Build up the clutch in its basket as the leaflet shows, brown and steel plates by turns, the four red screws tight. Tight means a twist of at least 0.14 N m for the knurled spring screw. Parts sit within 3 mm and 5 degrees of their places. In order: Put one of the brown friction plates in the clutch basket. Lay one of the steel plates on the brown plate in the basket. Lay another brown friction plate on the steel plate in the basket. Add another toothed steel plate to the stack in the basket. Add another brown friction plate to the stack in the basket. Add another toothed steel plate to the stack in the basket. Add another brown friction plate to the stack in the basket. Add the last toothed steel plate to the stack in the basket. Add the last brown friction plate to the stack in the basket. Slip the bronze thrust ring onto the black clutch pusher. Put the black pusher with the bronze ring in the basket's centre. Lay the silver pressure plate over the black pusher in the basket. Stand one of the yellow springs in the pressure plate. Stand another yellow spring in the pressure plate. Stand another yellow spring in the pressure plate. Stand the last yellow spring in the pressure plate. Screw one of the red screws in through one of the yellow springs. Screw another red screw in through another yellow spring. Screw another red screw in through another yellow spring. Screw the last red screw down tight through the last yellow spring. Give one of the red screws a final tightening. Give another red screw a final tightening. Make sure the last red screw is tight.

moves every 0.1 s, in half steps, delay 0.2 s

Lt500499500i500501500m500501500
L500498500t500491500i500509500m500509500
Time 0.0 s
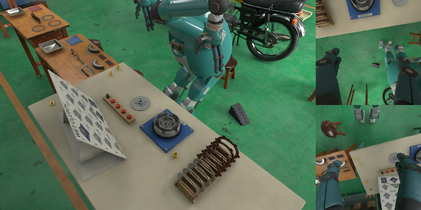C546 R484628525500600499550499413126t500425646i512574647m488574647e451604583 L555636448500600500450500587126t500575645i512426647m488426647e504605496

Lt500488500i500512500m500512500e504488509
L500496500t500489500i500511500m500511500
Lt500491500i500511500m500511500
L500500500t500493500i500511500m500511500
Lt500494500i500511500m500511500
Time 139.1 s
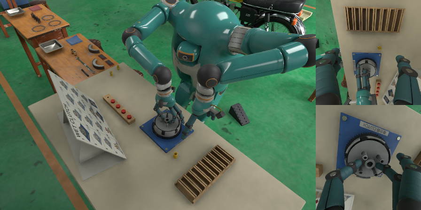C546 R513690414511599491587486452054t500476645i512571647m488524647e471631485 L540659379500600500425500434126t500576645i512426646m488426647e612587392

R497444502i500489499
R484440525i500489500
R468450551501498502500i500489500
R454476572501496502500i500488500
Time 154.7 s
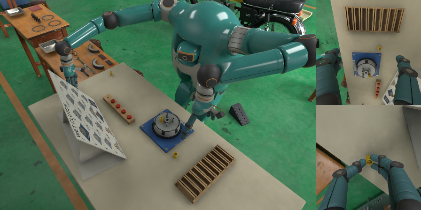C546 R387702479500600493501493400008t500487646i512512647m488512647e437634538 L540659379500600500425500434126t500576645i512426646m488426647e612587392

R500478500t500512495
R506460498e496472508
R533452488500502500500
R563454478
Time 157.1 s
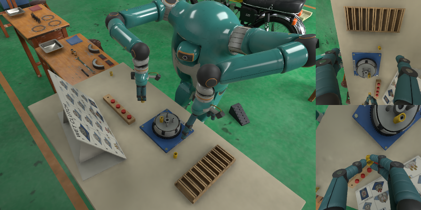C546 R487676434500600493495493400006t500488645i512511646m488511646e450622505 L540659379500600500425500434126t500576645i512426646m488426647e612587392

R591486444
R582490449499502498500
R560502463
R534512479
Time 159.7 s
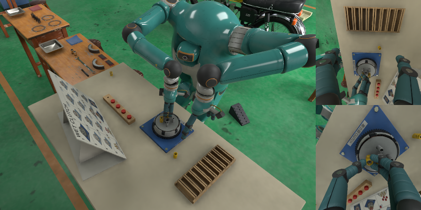C546 R514686420496600493493493400008t500487645i512512646m488512647e472625484 L540659379500600500425500434126t500576645i512426646m488426647e612587392

R500490500t500492500i500509500m500509500
R500484500t500492500
R498474501500502500500
R493464508500510500500
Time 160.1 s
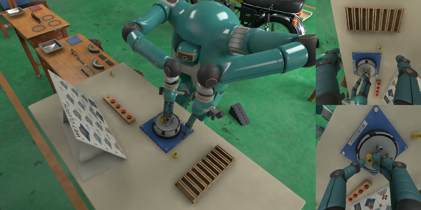C546 R514685420496600493493493400019t500481645i512518646m488518647e472624484 L540659379500600500425500434126t500576645i512426646m488426647e612587392

R484460519500520500500
R462474543500528500500
R444494565500532500500e435492554
R432508576499534498500e427498565
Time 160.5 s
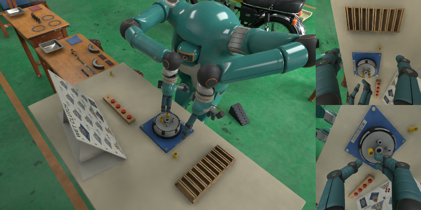C546 R511677423495600493483492402027t500477645i512522646m488522647e470621485 L540659379500600500425500434126t500576645i512426646m488426647e612587392

R432512579500534497500
R433514581502534499500
R432510579500532500500
R432512579500532500500
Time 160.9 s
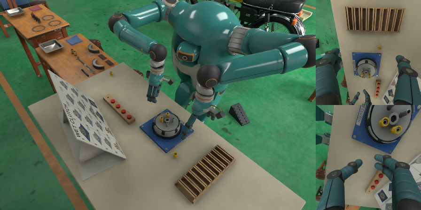C546 R497679439495600494459492409027t500477645i512522646m488522647e455621498 L540659379500600500425500434126t500576645i512426646m488426647e612588392

R432512579502534499500
R432512579502534499500
R432512579502532499500e465496594
R433512581502532499500e471494597
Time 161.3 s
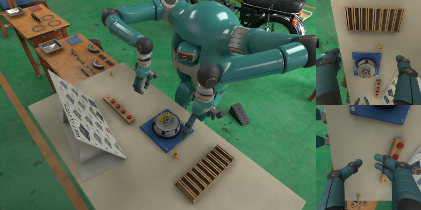C546 R482681456493600495438492422027t500477645i512522646m488522647e443622516 L540659379500600500425500434126t500576645i512426646m488426647e612587392

R433512581500534500500e477494600
R432514579500534500500
R432512579500532500500
R432512579500532500500
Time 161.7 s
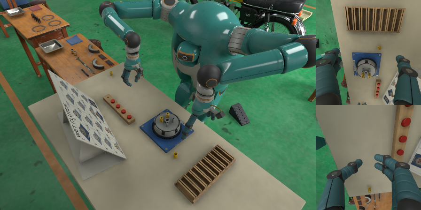C546 R467684473493600496421492439027t500477645i512522646m488522647e436622538 L540659379500600500425500434126t500576645i512426646m488426647e612588392

R432512579500534500500
R432512579502534499500
R432512579502532499500
R432512579500532500500
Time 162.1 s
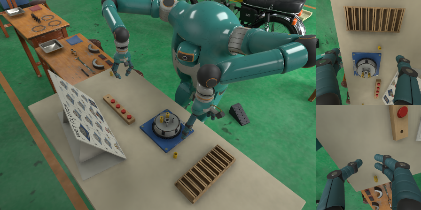C546 R453687490493600498408492461027t500477645i512522646m488522647e436620560 L540659379500600500425500434126t500576645i512426646m488426647e612588392

R432512579500532500500e526474578
R435512577500532500500
R442512569500530500500
R460518547500524500500
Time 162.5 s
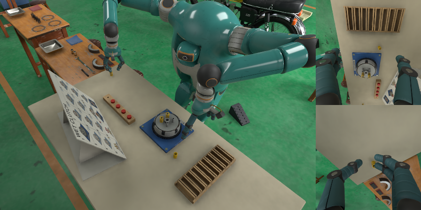C546 R438689507493600499402493484027t500477645i512522646m488522647e440616578 L540659379500600500425500434126t500576645i512426646m488426647e612587392

R478520524500516500500
R492514509500508500500
hold
hold
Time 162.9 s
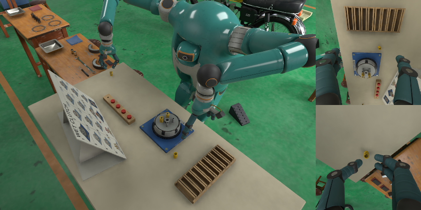C546 R430693515494600500400494499027t500477645i512522646m488522647e444615586 L540659379500600500425500434126t500576645i512426646m488426647e612587392

R500500500
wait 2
R503512500t500502500m500498500
R506524498t500506498i500496499m500495498
R509532498t500502499i500499500m500498499
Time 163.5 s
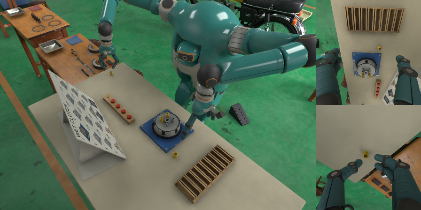C546 R430693516493600500400493500027t500477645i512522646m488522647e444615587 L540659379500600500425500434126t500576645i512426646m488426647e612587392

R506534498t500506498i500495499m500495499
R504530499t500499501i500501501m500500501
R502524499t500504499i500497499m500497499
R500514500t500497502i500501501m500502501
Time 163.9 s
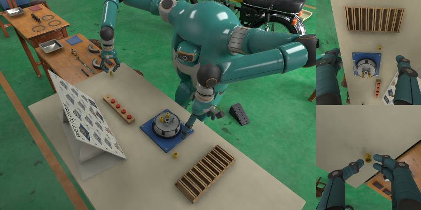C546 R432700515494600500400494500019t500482644i512519646m488518646e443617585 L540659379500600500425500434126t500576645i512426646m488426647e612587392

Rt500498501i500500501m500501501
hold
hold
Rt500504500i500495500m500496500
Rt500505500i500494500m500494500
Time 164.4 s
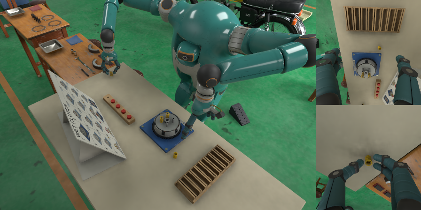C546 R432703515493600500400493500022t500480645i512519647m488519647e442619585 L540659379500600500425500434126t500576645i512426646m488426647e612587392

Ri500494500
Rt500505500i500494500m500494500
Rt500505500i500494499m500494499
Rt500505500i500494499m500494499
Rt500502499i500497499m500497499
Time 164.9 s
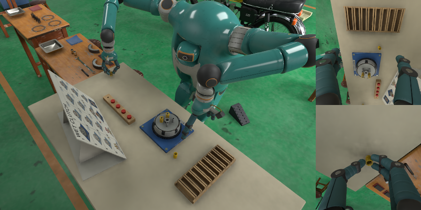C546 R432703515493600500400493500011t500485645i512513647m488514647e442619585 L540659379500600500425500434126t500576645i512426646m488426647e612587392

Rt500507497i500494498m500495498
Rt500512494i500491496m500491496
Rt500513494i500490496m500490496
R500496500t500514494i500490496m500490496
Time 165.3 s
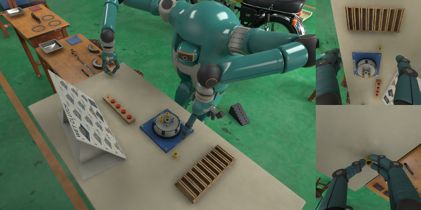C546 R432703515493600500400493500008t500486646i512511647m488511647e442619585 L540659379500600500425500434126t500576645i512426646m488426647e612587392

R500480500
R504462495t500513495i500490496
R522452476
R542454453
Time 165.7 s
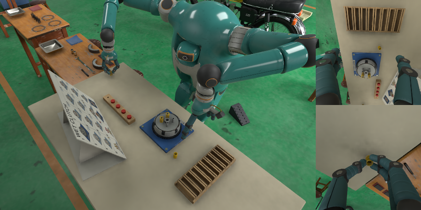C546 R432701515493600500400493500006t500488645i512511647m488511647e443618585 L540659379500600500425500434126t500576645i512426646m488426647e612587392

R559462433500502500500e478502444
R567474422
R570478420
R573480420500502500500
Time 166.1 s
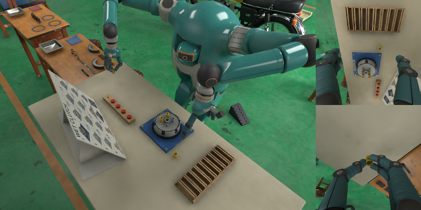C546 R440691506493600500400493500006t500488645i512510647m488511647e440617579 L540659379500600500425500434126t500576645i512426646m488426647e612587392

R573478420
R571480419500502500500
R569480418e497504392
R569482418e505500391
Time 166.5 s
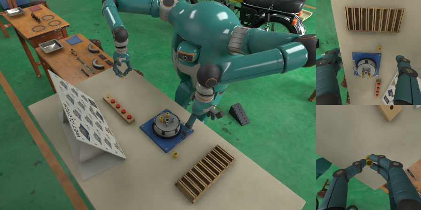C546 R455687489493600500400493501006t500488645i512510647m488511647e436621560 L540659379500600500425500434126t500576645i512426646m488426647e612587392

R569482418500502500500e513500390
R570484417e523500390
R567486417
R566484415497502500500
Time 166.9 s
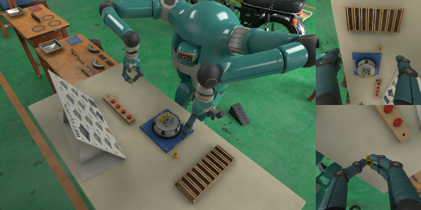C546 R470683472493600500400493503006t500488645i512510647m488511647e437622536 L540659379500600500425500434126t500576645i512426646m488426647e612587392

R566488415
R566486415500502500500
R568486414
R566486415498502501500
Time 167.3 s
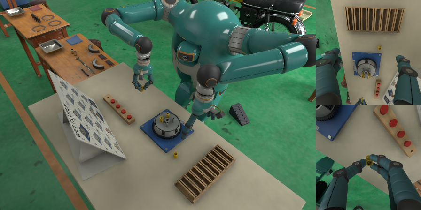C546 R485680454493600500400493504006t500488645i512510647m488511647e445622514 L540659379500600500425500434126t500576645i512426646m488426647e612587392

R567486417e568488421
R567486417e575484423
R566486415497502500500
R566488415
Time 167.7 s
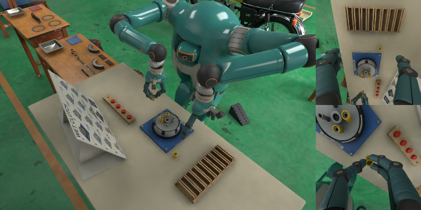C546 R499677436493600501400493505006t500488645i512510647m488511647e458620495 L540659379500600500425500434126t500576645i512426646m488426647e612587392

R563486418
R557488427
R543500448498502501500
R524512469
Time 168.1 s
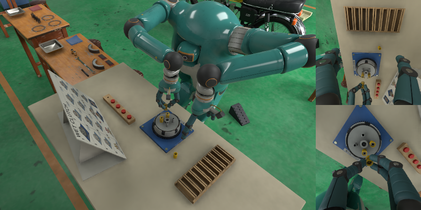C546 R514674418493600501400493506006t500488645i512510647m488511647e477618480 L540659379500600500425500434126t500576645i512426646m488426647e612587392

R509512486
hold
hold
hold
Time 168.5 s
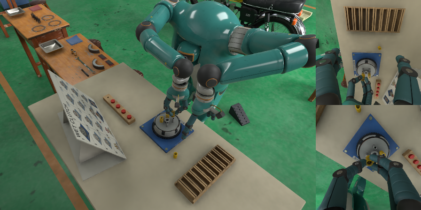C546 R520675410493600501401493507006t500488645i512510647m488511647e489619475 L540659379500600500425500434126t500576645i512426646m488426647e612587392

hold
R501512504499500498500
R504524509498500497500
R504528509
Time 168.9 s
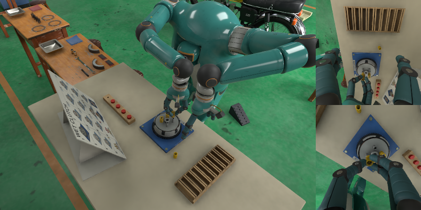C546 R520675410493600500401493507006t500488645i512510647m488511647e488619475 L540659379500600500425500434126t500576645i512426646m488426647e612587392

R502524506500500497500
R501524502
R500526500e498508501
R500528500
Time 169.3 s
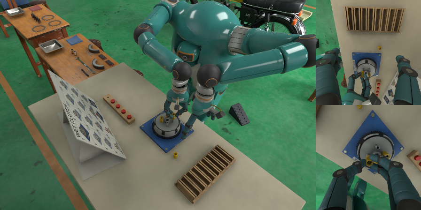C546 R521681411495600499400495507006t500488645i512510647m488511647e486622476 L540659379500600500425500434126t500576645i512426646m488426647e612587392

R500526500
R501518502
R500506500
hold
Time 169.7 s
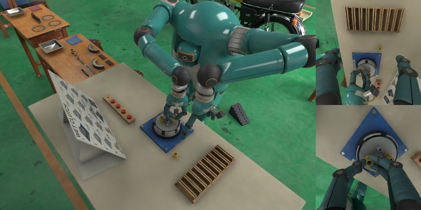C546 R521686411495600500400495507006t500488645i512510647m488511647e486625476 L540659379500600500425500434126t500576645i512426646m488426647e612587392

hold
Rt500510495i500492497m500492497 L490516497502506499500t500495500i500505500m500504500
R500498500t500503499i500497499m500497499 L479536496502512499500t500488500i500513500m500512500
R500498500t500499500i500501500m500501500 L467556492502518496500t500488500m500512500
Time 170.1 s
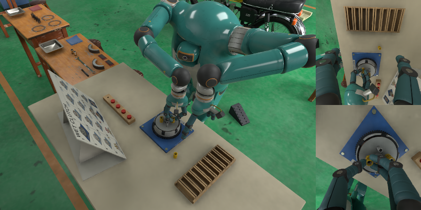C546 R521687411495600499400495507006t500488645i512511647m488511647e486625476 L540659379500600500424500435126t500575645i512426646m488426647e612587392

R500496500t500498500i500502500m500502500 L457570490502522496500t500490500i500511500m500511500
R500494500t500497500i500503500m500504500 L453582488502524496500t500493500i500512500m500511500
R500490500t500496500i500504500m500504500 L452584489502526496500t500494500i500512500m500511500e422526486
R500484500t500491500i500511500m500510500 L452582489502526496500t500494500i500512500m500511500e420528490
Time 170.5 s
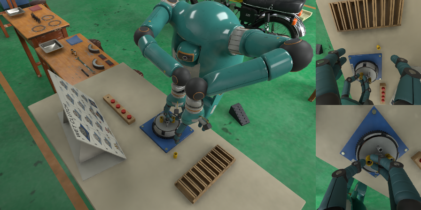C546 R521686411495600499400495507010t500485646i512512647m488513647e486625476 L532672377503600502416503446105t500562646i512440647m488440647e602589389

R497476502t500493500i500509500m500508500 L457574490502524499500t500494500i500512500m500511500
R484478512 L472560493502518499500t500493500i500512500m500511500
R468480524i500502500m500502500 L485540496500512500500t500492500i500512500m500511500
R450480543 L494520499500506500500t500491500i500512500m500512500
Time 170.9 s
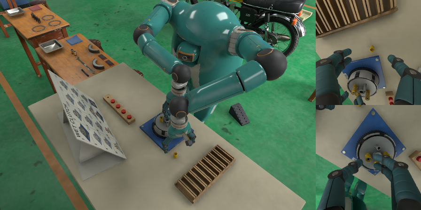C546 R520682412495600499400495507026t500478646i512521647m488521647e486624476 L523689375506600503408507462084t500555646i512455647m488453647e585596386

R433474558500500497500 Lt500491500i500512500m500512500
R426474568e411484562 Lt500491500i500512500m500512500
R427478575 Lt500491500i500511500m500512500
R429482579502500499500 L500500500t500489500i500505500m500506500
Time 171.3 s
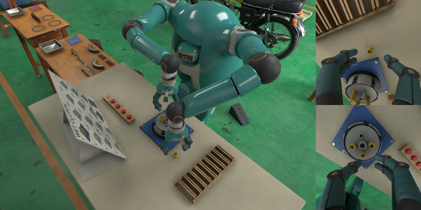C546 R508677422496600499400496507028t500477646i512522647m488522647e472622483 L522693375506600503406507466060t500545646i512469647m488467647e582599386

R429484581 Lt500488500i500504500m500506500
R429482581502500499500 Lt500488500
R429482581503500498500 Lt500498500m500502500
R431484582e447488590 Lt500492498i500508498m500508498
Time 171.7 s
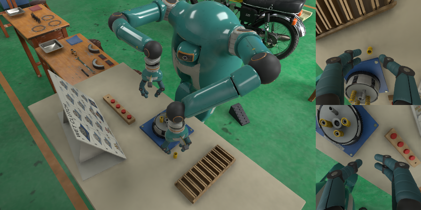C546 R493673439497600499400497507028t500477646i512522647m488522647e455619499 L522693375506600503406507466039t500532646i512476647m488476647e582599386

R431484582e453486593 Lt500496500i500501500m500501500
R430484580502500499500e458488597 Lt500491498i500505499m500506499
R430486580 Lt500484495i500509497m500510497
R430482580500500497500 Lt500499500i500497500m500498500
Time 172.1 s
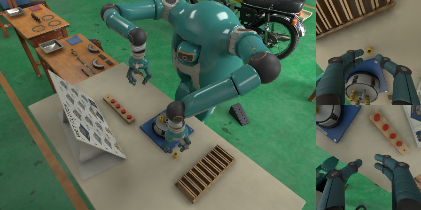C546 R478670456497600499400498507028t500477646i512522647m488522647e443617518 L522693375506600503406507466027t500525645i512481646m488480646e582599386

R430482583 Li500495501
R429484581
R430484580502500499500
R432484579
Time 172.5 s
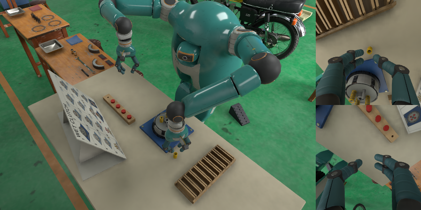C546 R463666474499600499400499507028t500477646i512522647m488522647e436616541 L522693375506600503406507466024t500521645i512480646m488480646e582599386

R435484574502500499500
R447488560
R464492542
R481496522
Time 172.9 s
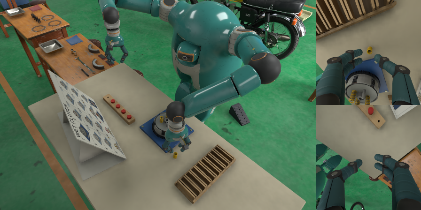C546 R448663490500600499400500507028t500477646i512522647m488522647e436613562 L522693375506600503406507466027t500523645i512478646m488479646e582599386

hold
R500500500
hold
hold
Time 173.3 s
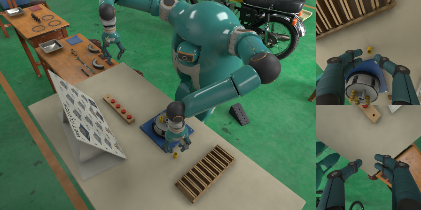C546 R445662494500600499400500507028t500477646i512522647m488522647e438612568 L522693375506600503406507466027t500523645i512478646m488478646e582599386

hold
L500512500t500498500i500502500m500501500
L497524500t500489497i500508498m500508498
L497532500t500496499i500503499m500503499
L497532500t500487495i500510497m500511497
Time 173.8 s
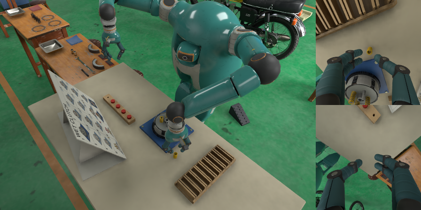C546 R445662494500600500400500507028t500477646i512522647m488522647e438612568 L522695375506600503406507466026t500522645i512479646m488479646e581599386

L499530498t500504502i500498501m500498501
L499524498
L500514500i500495502m500495502
hold
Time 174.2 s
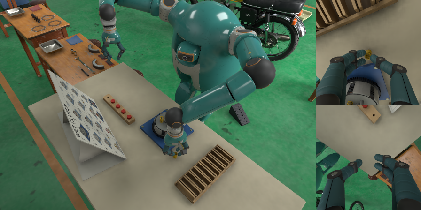C546 R445662494500600500400500507028t500477646i512522647m488522647e438612568 L521701374506600503406507465013t500514643i512485645m488485645e579603385

hold
Lt500496500i500503500m500503500
Lt500495500i500504500m500504500
Lt500495500i500505500m500504500
Lt500495500i500504500m500504500
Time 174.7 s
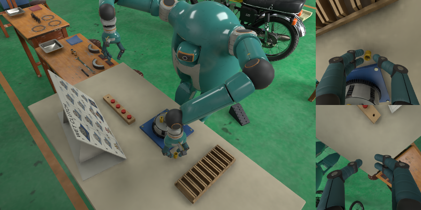C546 R445662494500600500400500507028t500477646i512522647m488522647e438612568 L521702374506600502406507465019t500518646i512482646m488482646e579604385

Lt500495500i500505500m500504500
Lt500495500i500505500m500504500
Lt500500499i500502500m500499500
Lt500495498i500503499m500503499
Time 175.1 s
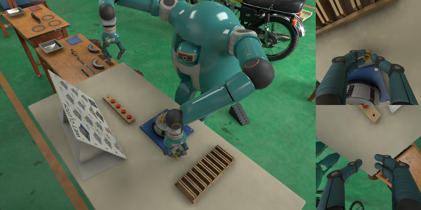C546 R445662494500600500400500507028t500477646i512522647m488522647e438612568 L521702374506600502406507465010t500513646i512487647m488486647e579604385

Lt500490495i500506497m500507497
Lt500488495i500507497m500509497
L500498500t500491496i500506497m500507497
L500482500500492500500t500492497
